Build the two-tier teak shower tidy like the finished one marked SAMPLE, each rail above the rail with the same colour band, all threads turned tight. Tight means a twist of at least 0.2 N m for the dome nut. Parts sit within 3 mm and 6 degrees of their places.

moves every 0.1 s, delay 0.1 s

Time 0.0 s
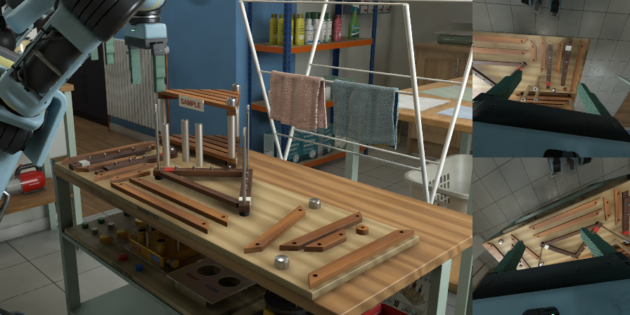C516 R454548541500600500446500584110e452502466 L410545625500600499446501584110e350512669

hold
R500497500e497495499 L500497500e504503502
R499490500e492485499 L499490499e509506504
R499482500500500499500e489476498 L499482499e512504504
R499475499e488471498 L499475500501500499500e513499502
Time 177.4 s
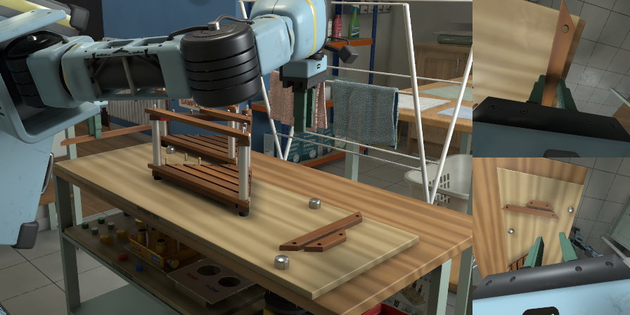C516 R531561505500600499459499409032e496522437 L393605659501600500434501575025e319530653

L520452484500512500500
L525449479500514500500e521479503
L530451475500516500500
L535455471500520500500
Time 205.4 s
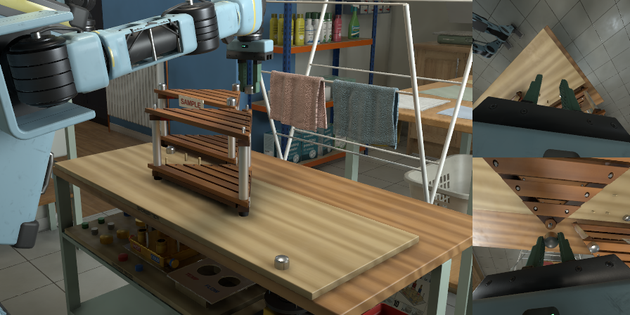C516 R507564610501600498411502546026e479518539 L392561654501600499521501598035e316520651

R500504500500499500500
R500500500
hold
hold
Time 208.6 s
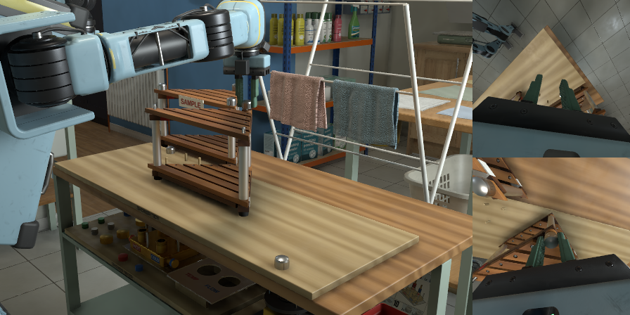C516 R505572606501600499590499457027e487521531 L392561654501600499521501598035e316520651

R499501500501559500500
R499501500501559500500
R499501500500559501500
R500501500500559501500
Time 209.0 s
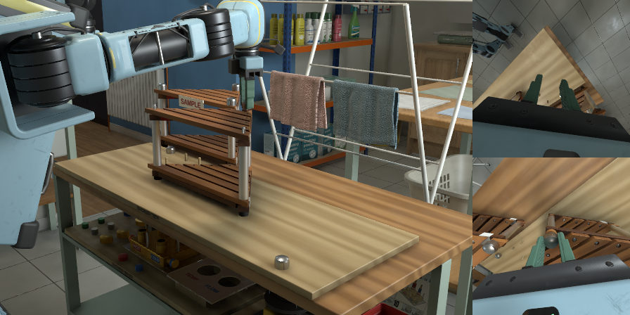C516 R505572606501600499524499403027e487520531 L392561654501600499521501598035e316520651

R500501500500559500500e498495500
R500501500501559500500
R499501500501558500500
R500501500501559501500
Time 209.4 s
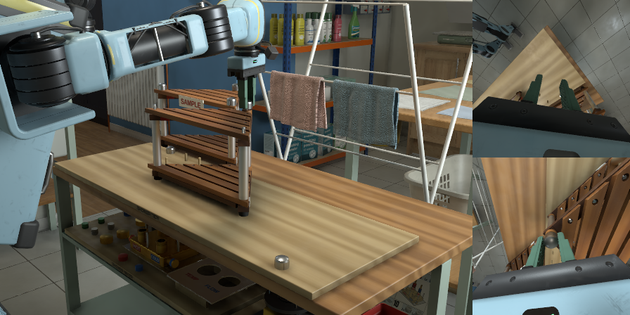C516 R505572606501600499440500420027e486519531 L392561654501600499521501598035e316520651

R500501500500559501500
R500501500500554500500
R500501500500533500500
R499501500500512500500
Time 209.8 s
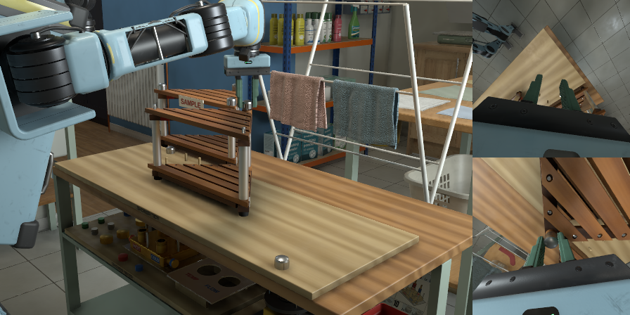C516 R505572606501600499401501489026e486518532 L392561654501600499521501598035e316520651

hold
hold
R500501500500476500510
R500501500500452500507
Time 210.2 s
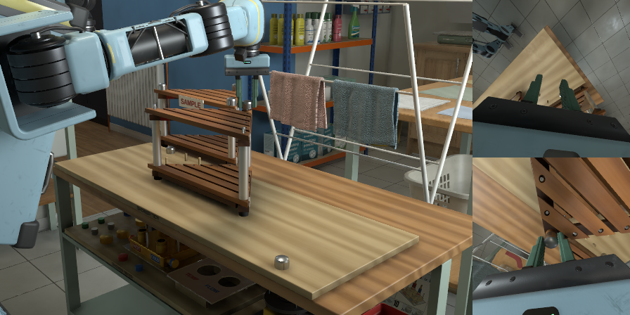C516 R505572606501600499401501489029e486518531 L392561654501600499521501598035e316520651

R500500500500444500500
R500499500500443500500
R500500500499443499500
R500500500499444499500
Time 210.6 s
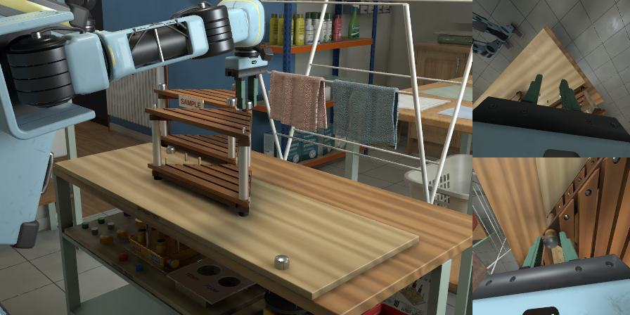C516 R505572606501600499442500419033e486519531 L392560654501600499521501598035e316520651

R500500500500443500500
R500500500500444500500
R500500500500444500500
R500500501500443500500
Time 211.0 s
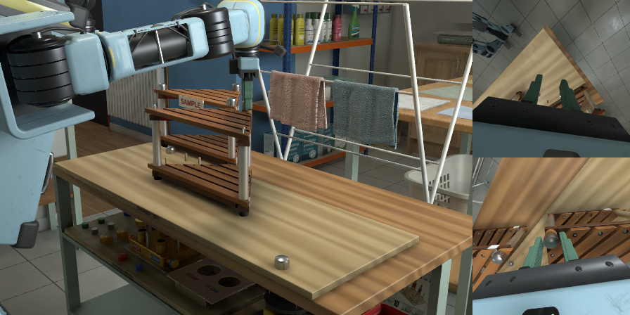C516 R505572606501600499523499403033e487520531 L392560654501600499521501598035e316520651

R500500500499443499500
R500500500499444499500
R500500500500444500500
R500500500500443500500
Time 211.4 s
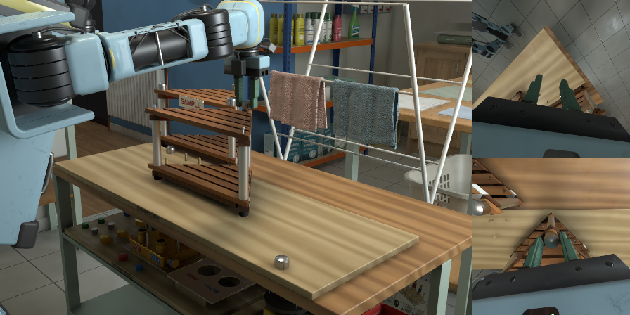C516 R505572607501600499588498453033e486521532 L392561654501600499521501598035e316520651

R500500500500444500500
R500500500499444500500
R500500500499443500500
R500500500500444500500
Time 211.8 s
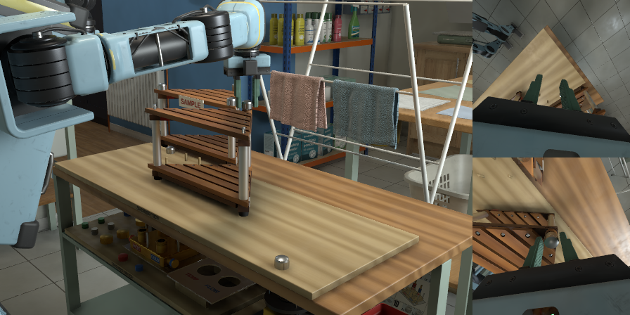C516 R505572606501600499593499537033e486521531 L392561654501600499521501598035e316520651

R500500500500444500500
R500500500500444500500
R500500500500444500500
R500500500499444500500
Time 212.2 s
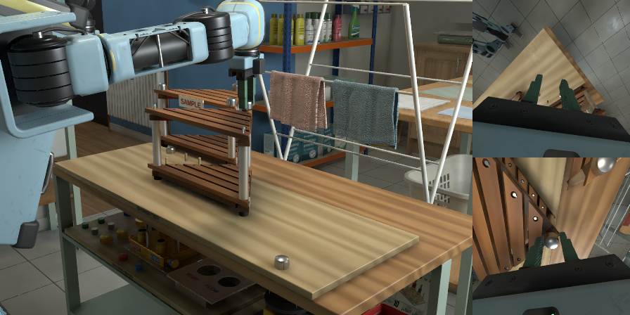C516 R505572606501600500534500594033e487522531 L392561654501600499521501598035e316520651

R500500500499443499500
R500500500500444499500
R501500500500447500467
R500500500500481500500
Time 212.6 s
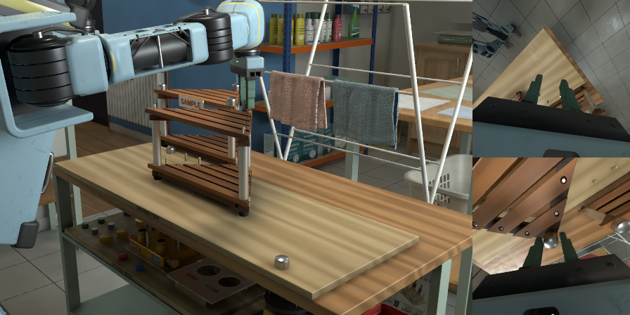C516 R505572606501600500452501588033e487522531 L392561654501600499521501598035e316520651

R499500500500525500500
R499500500500549501500
R499500500500555501500
R499500500500555500500
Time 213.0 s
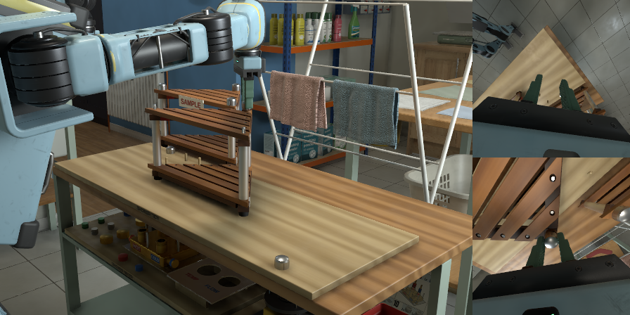C516 R505572606501600499487501599026e487522531 L392561654501600499521501598035e316520651

R499500500501554500500e501496499
R499500500501554500500
R499500500501554500500
R499500500501555500500
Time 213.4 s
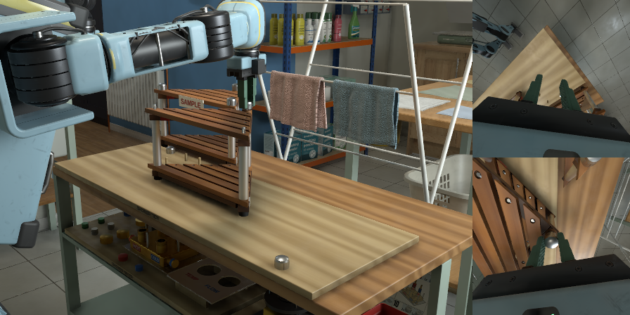C516 R505572606501600499564500577026e486521531 L392561654501600499521501598035e316519651

R499500500501555500500
R499500500501555500500
R499500500501555500500
R500500500500555500500
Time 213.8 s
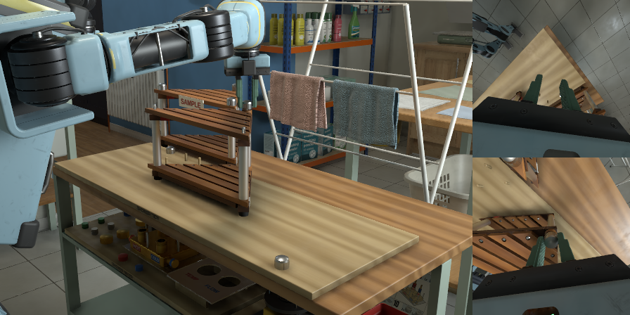C516 R505572606501600499600499504026e487521531 L392561654501600499521501598035e316520651

R500500500500554501500
R499500500501555500500
R499500500501554500500
R499500500500554501500
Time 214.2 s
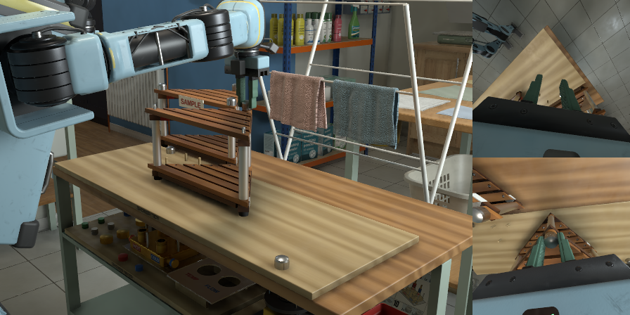C516 R505572606502600499570499429026e486521531 L392561654501600499521501598035e316520651

R500500500500555501500
R500500500501554500500
R500500500501555500500
R500500500501556500500e500495500
